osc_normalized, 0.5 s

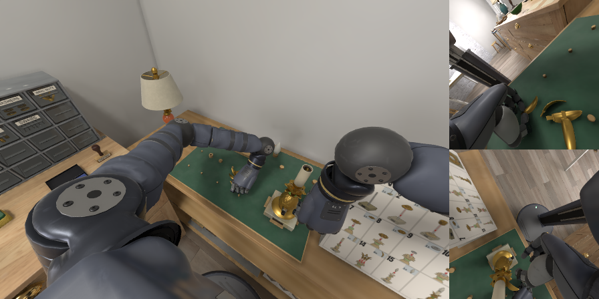R 382 -1 245, 55 30 -78, -67 -39 -63, 12, tips 15 28 125, 15 66 126, 7 44 74, -10 40 66, -21 39 59. L 433 229 6, -2 0 -100, 99 -11 -2, 0, tips 18 -35 106, 19 -55 107, 7 -43 67, -10 -41 60, -22 -41 54. Base. Camera 113 51 612, 55 44 -71, 63 -78 0

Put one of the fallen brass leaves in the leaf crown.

[0.000, 0.000, 0.000, 0.000, 0.000, 0.000, 0.74, 0.000, 0.000, 0.000, 0.000, 0.000, 0.000, 0.000, 0.000, 0.000, 0.000, 0.000, 0.000, 0.000, 0.000, 0.000, 0.002, -0.001, 0.097, 0.000, 0.000, 0.000, 1.00, -0.001, 0.006, 0.001, 0.000, 0.000, 0.000, -0.001, -0.001, 0.006, 0.000, -0.005, 0.000, 0.000, 0.000, 0.000, 0.000, 0.000, 0.000]
